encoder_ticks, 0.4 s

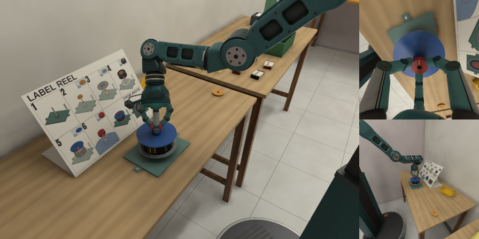R joints -34 35 51 35 -104 64, 417 306 124, 2 1 -100, 89 -45 1, 31, tips 0 -24 152, 21 12 152, -20 12 151. Torso joints 835. Base. Camera -206 602 687, 67 -41 -62, -52 -85 1
1656,2442,2633,2451,865,2774,31,0,-24,152,21,12,152,-20,12,151,835,0,0,2048

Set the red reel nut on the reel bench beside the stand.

1588,2561,2410,2149,760,2199,16,0,-15,148,10,6,146,-9,5,146,835,0,0,2048
